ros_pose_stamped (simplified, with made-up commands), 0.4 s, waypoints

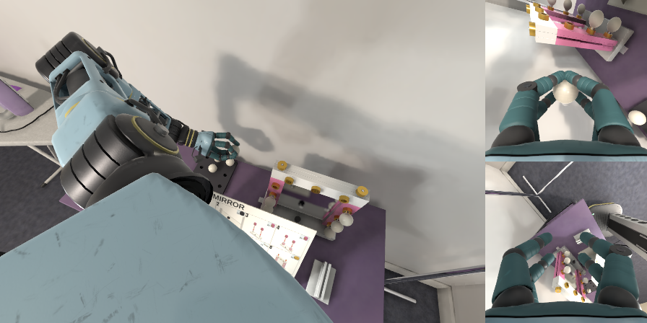R 464 -259 1183, -1 0 -100, -100 9 1, 39, tips 18 -27 131, 19 28 131, -19 27 131, -19 -27 131. L 339 422 1017, 68 -62 -39, -38 15 -91, 0, tips 19 4 130, 19 -8 131, -19 -21 131, -19 20 131. Base. Head 52 56. Camera 97 58 1604, 34 44 -83, 79 -61 0
right_pose: {position: {x: 0.4640, y: -0.2594, z: 1.1831}, orientation: {x: 0.674, y: -0.738, z: 0.000, w: 0.003}}
right_gripper: {position: 0.0387}
right_thumb: {thumb_x: 0.0182, thumb_y: -0.0274, thumb_z: 0.1312}
right_index: {index_x: 0.0186, index_y: 0.0276, index_z: 0.1309}
right_middle: {middle_x: -0.0186, middle_y: 0.0272, middle_z: 0.1309}
right_ring: {ring_x: -0.0186, ring_y: -0.0272, ring_z: 0.1308}
left_pose: {position: {x: 0.3388, y: 0.4225, z: 1.0167}, orientation: {x: -0.391, y: 0.736, z: -0.520, w: 0.186}}
left_gripper: {position: 0.0000}
left_thumb: {thumb_x: 0.0190, thumb_y: 0.0036, thumb_z: 0.1304}
left_index: {index_x: 0.0186, index_y: -0.0076, index_z: 0.1306}
left_middle: {middle_x: -0.0186, middle_y: -0.0206, middle_z: 0.1310}
left_ring: {ring_x: -0.0186, ring_y: 0.0198, ring_z: 0.1307}
base: {forward: 0.0000, left: 0.0000, turn_left: 0.000}
head: {pan: 0.909, tilt: 0.978}

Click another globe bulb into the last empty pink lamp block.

right_pose: {position: {x: 0.4639, y: -0.2596, z: 1.1832}, orientation: {x: 0.674, y: -0.738, z: 0.000, w: 0.003}}
right_thumb: {thumb_x: 0.0180, thumb_y: -0.0275, thumb_z: 0.1312}
right_index: {index_x: 0.0186, index_y: 0.0273, index_z: 0.1309}
right_middle: {middle_x: -0.0186, middle_y: 0.0275, middle_z: 0.1310}
right_ring: {ring_x: -0.0186, ring_y: -0.0275, ring_z: 0.1309}
left_pose: {position: {x: 0.3209, y: 0.3695, z: 1.0057}, orientation: {x: -0.301, y: 0.874, z: -0.320, w: 0.208}}
left_thumb: {thumb_x: 0.0183, thumb_y: -0.0061, thumb_z: 0.1255}
left_index: {index_x: 0.0186, index_y: 0.0073, index_z: 0.1233}
left_middle: {middle_x: -0.0186, middle_y: -0.0041, middle_z: 0.1255}
left_ring: {ring_x: -0.0186, ring_y: 0.0042, ring_z: 0.1253}
base: {forward: -0.0001, left: -0.0001, turn_left: 0.000}
head: {pan: 0.906, tilt: 0.978}
